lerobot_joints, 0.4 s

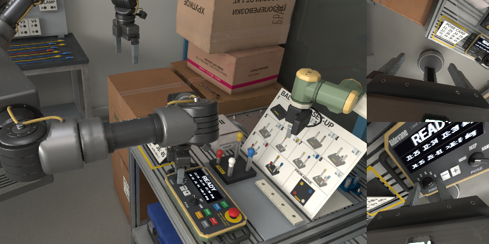R joints 92 20 -111 90 -70 2 7, 546 -170 57, 0 0 -100, -45 -89 0, 40. L joints 130 17 -115 84 -84 39 151, 552 189 376, 0 0 -100, 0 -100 0, 110. Torso joints 713. Base. Camera -45 -889 862, 54 65 -53, 79 -61 6
{"right_j1.pos": 92.1, "right_j2.pos": 19.8, "right_j3.pos": -110.7, "right_j4.pos": 89.5, "right_j5.pos": -70.1, "right_j6.pos": 2.2, "right_j7.pos": 6.5, "right_grip.pos": 37, "left_j1.pos": 129.9, "left_j2.pos": 17.5, "left_j3.pos": -114.6, "left_j4.pos": 84.5, "left_j5.pos": -83.9, "left_j6.pos": 38.6, "left_j7.pos": 150.7, "left_grip.pos": 100, "t1.pos": 713.0, "forward.pos": 0.0, "left.pos": 0.0, "turn_left.pos": 0.0}

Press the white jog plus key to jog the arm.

{"right_j1.pos": 98.0, "right_j2.pos": 26.6, "right_j3.pos": -116.9, "right_j4.pos": 96.8, "right_j5.pos": -65.9, "right_j6.pos": 4.8, "right_j7.pos": -5.0, "right_grip.pos": 0, "left_j1.pos": 129.9, "left_j2.pos": 17.3, "left_j3.pos": -114.6, "left_j4.pos": 84.3, "left_j5.pos": -83.9, "left_j6.pos": 38.6, "left_j7.pos": 150.6, "left_grip.pos": 100, "t1.pos": 712.9, "forward.pos": 0.1, "left.pos": 0.0, "turn_left.pos": 0.0}
